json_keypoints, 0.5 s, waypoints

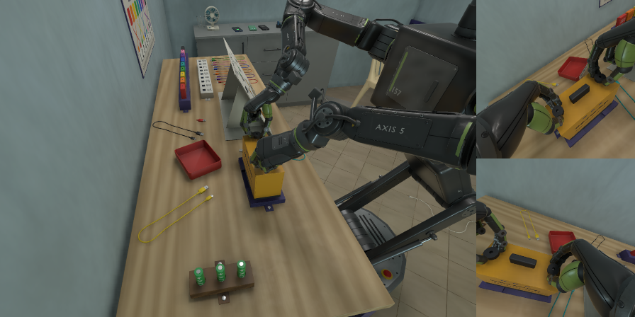R 509 -70 139, 3 30 -95, 99 -17 -2, 19, tips 16 30 124, 24 65 125, 6 64 124, -10 41 62, -21 40 56. L 510 69 140, -7 -29 -96, -97 25 -1, 18, tips 15 -30 124, 25 -63 126, 6 -64 125, -10 -40 59, -21 -40 53. Base. Camera 671 503 566, -13 -73 -67, -98 18 0
{"right": {"points": [505.5, -107.0, 253.2, 489.9, -67.2, 139.4, 528.6, -73.7, 138.5], "thumb": [15.6, 30.0, 124.2], "index": [23.5, 64.7, 125.1], "middle": [5.7, 64.0, 124.2], "ring": [-9.6, 40.6, 62.4], "little": [-21.2, 39.6, 56.4]}, "left": {"points": [517.9, 103.4, 255.0, 491.4, 73.9, 140.2, 528.4, 64.5, 140.4], "thumb": [14.7, -30.4, 123.9], "index": [24.7, -63.4, 125.7], "middle": [6.0, -63.8, 124.9], "ring": [-9.5, -39.7, 58.7], "little": [-21.1, -39.8, 53.1]}, "base": [0.0, 0.0, 0.000]}

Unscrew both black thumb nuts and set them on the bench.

{"right": {"points": [530.0, -103.9, 253.0, 500.4, -76.3, 139.5, 521.1, -65.2, 139.2], "thumb": [16.1, 47.9, 119.1], "index": [22.7, 53.8, 122.2], "middle": [5.7, 59.1, 123.5], "ring": [-10.5, 41.4, 59.9], "little": [-21.4, 40.9, 53.6]}, "left": {"points": [490.2, 98.3, 255.1, 499.8, 62.3, 140.4, 519.6, 75.1, 140.5], "thumb": [17.5, -42.5, 120.9], "index": [22.5, -54.3, 122.5], "middle": [6.0, -57.8, 122.9], "ring": [-10.3, -40.7, 57.4], "little": [-21.4, -41.3, 51.4]}}
